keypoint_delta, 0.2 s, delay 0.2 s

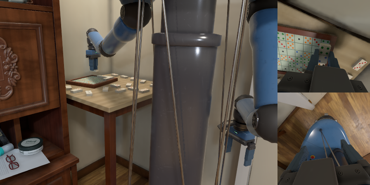R 415 470 771, 0 100 0, 36 0 -93, 94. L -299 224 1421, 0 100 0, 46 0 89, 28. Base. Camera 1078, 1 26 96, 100 -2 0

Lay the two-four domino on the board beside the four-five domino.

R500505500 L500505500497501495503501505 B500500500
